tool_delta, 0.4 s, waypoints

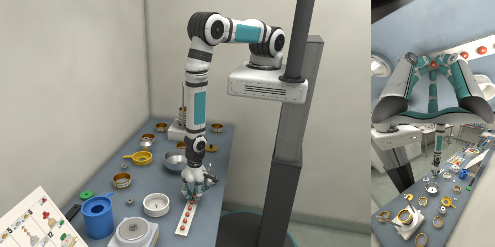R 43 717 877, 0 100 0, -100 0 -2, 25, tips 0 -21 147, 20 -7 147, 12 17 147, -12 16 147, -20 -6 147. Base. Camera 749, 0 41 91, 100 -1 0

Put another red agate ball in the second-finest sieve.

R500500504500500500475t500508500i492503500m495493500r506492500l509503500 B500500500
